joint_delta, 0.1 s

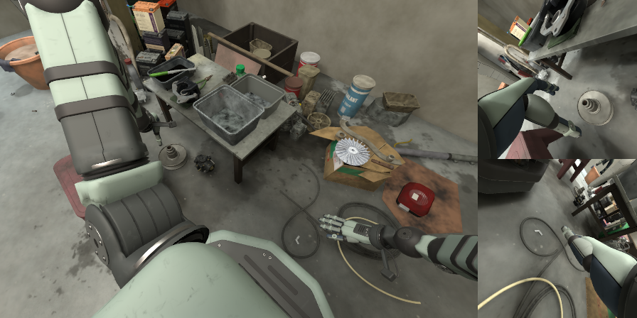R joints 102 -1 -3 86 -38 -14 -84, 448 -91 100, 1 -6 -100, -8 100 -6, 24, tips 47 87 63, 22 118 84, 4 129 86, -15 122 81. L joints 152 42 -57 118 -8 24 -6, 268 599 231, 0 1 -100, -50 -86 -1, 79, tips 13 7 104, 20 -85 106, 5 -85 105, -8 -34 55. Torso joints 82. Head 43 56. Camera 104 49 803, 41 38 -83, 68 -73 0

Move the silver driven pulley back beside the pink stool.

R500500500500500500500501t500500500i500503496m500500500r500499500 L502471481528479501503499t500500500i500500500m500500500r500500500
